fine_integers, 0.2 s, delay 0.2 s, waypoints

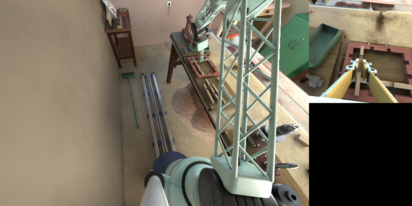R 1040 69 37, 26 -36 -90, -87 -49 -6, 14. Base. Camera 45 231 688, 49 16 -86, 31 -95 0
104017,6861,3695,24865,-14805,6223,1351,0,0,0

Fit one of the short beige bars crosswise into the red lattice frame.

104270,6943,3215,24618,-14463,5929,16,-16,-9,-1
